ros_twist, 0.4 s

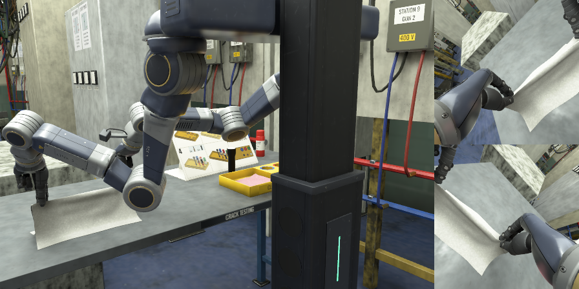R 438 225 105, 1 1 -100, 98 20 1, 0, tips 15 37 125, 25 48 125, 5 49 126, -10 43 56, -22 42 51. L 435 442 104, 0 0 -100, -99 14 0, 0, tips 16 -37 125, 23 -49 125, 8 -49 126, -10 -42 56, -22 -42 51. Base. Camera -562 563 420, 80 -56 -20, -58 -82 -2

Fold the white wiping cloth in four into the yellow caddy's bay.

right_twist: {linear: {x: 0.036, y: -0.159, z: 0.098}, angular: {x: 0.00, y: 0.00, z: 0.00}}
right_gripper: {position: 0.000}
right_thumb: {thumb_x: 0.000, thumb_y: 0.000, thumb_z: 0.000}
right_index: {index_x: 0.000, index_y: 0.000, index_z: 0.000}
right_middle: {middle_x: 0.000, middle_y: 0.000, middle_z: 0.000}
right_ring: {ring_x: 0.000, ring_y: 0.000, ring_z: 0.000}
right_little: {little_x: 0.000, little_y: 0.000, little_z: 0.000}
left_twist: {linear: {x: 0.039, y: -0.160, z: 0.100}, angular: {x: 0.00, y: 0.00, z: 0.00}}
left_gripper: {position: 0.000}
left_thumb: {thumb_x: 0.000, thumb_y: 0.000, thumb_z: 0.000}
left_index: {index_x: 0.000, index_y: 0.000, index_z: 0.000}
left_middle: {middle_x: 0.000, middle_y: 0.000, middle_z: 0.000}
left_ring: {ring_x: 0.000, ring_y: 0.000, ring_z: 0.000}
left_little: {little_x: 0.000, little_y: 0.000, little_z: 0.000}
cmd_vel: {linear: {x: 0.000, y: 0.000}, angular: {z: 0.000}}
